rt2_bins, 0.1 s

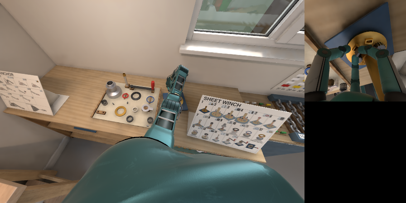R 532 -347 59, -17 -4 -98, -95 -25 18, 18, tips 0 -21 152, 14 8 152, -13 7 152. Base. Camera 97 -24 704, 53 -19 -83, -33 -94 0

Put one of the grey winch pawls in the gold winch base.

0 131 127 129 119 125 128 250 128 128 128 128 128 128 128 128 128 128 128 128
